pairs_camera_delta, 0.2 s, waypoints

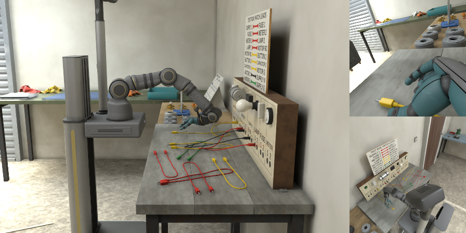R 39 59 1961, -84 53 7, -5 -20 98, 29, tips 12 11 104, 13 68 105, 5 37 62. Base. Camera 499, 0 -98 -21

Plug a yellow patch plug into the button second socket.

position x=-13 y=+4 z=+0 grip=-10 thumb thumb_x=+0 thumb_y=+6 thumb_z=+0 index index_x=+0 index_y=-10 index_z=+0 middle middle_x=+0 middle_y=+0 middle_z=+0 | base forward=+0 left=+0 turn_left=+0.0
